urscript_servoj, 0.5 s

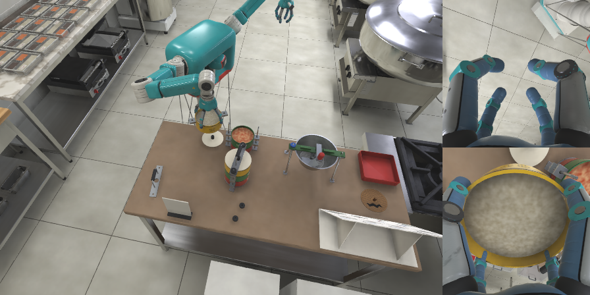R joints 97 94 -72 106 114 -103 27, 381 -413 316, 0 0 -100, 99 15 0, 124, tips 0 -70 123, 68 0 124, 0 67 123, -69 0 123. L joints 134 90 -92 100 -51 115 -46, 327 367 448, 0 0 -100, 1 -100 0, 42, tips 0 28 123, 28 0 123, 0 -28 123, -28 0 123. Torso joints 507. Base. Camera 916 -1037 1201, -35 47 -81, 80 60 0
servoj([1.6877, 1.6424, -1.2512, 1.8527, 1.9817, -1.8024, 0.4748]) # right
rq_move(5) # right
set_thumb([0.000, -0.070, 0.123]) # right
set_index([0.068, 0.000, 0.124]) # right
set_middle([0.000, 0.067, 0.123]) # right
set_ring([-0.069, 0.000, 0.123]) # right
servoj([2.3450, 1.5664, -1.6036, 1.7478, -0.8974, 2.0110, -0.8112]) # left
rq_move(170) # left
set_thumb([0.000, 0.028, 0.123]) # left
set_index([0.028, 0.000, 0.123]) # left
set_middle([0.000, -0.028, 0.123]) # left
set_ring([-0.028, 0.000, 0.123]) # left
set_torso([0.507])
set_base([0.000, 0.000, 0.0000])

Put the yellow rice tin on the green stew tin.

servoj([1.6901, 1.3354, -1.2828, 1.7329, 1.9197, -1.7256, 0.9067]) # right
rq_move(35) # right
set_thumb([0.000, -0.054, 0.127]) # right
set_index([0.030, 0.003, 0.126]) # right
set_middle([0.000, 0.030, 0.126]) # right
set_ring([-0.031, 0.003, 0.126]) # right
servoj([2.3457, 1.5682, -1.6034, 1.7493, -0.8969, 2.0115, -0.8110]) # left
set_thumb([0.000, 0.027, 0.123]) # left
set_index([0.027, 0.000, 0.123]) # left
set_middle([0.000, -0.027, 0.123]) # left
set_ring([-0.027, 0.000, 0.123]) # left
